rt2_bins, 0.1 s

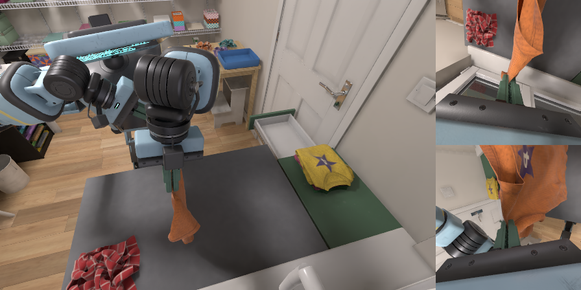R 439 135 1198, -5 73 -68, 8 -68 -73, 3. L 667 162 1199, 20 -14 -97, -9 98 -16, 3. Base. Camera 906 203 1553, -67 15 -73, 22 97 0

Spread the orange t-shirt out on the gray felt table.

0 126 131 128 132 129 123 242 126 126 128 129 127 123 245 128 128 128
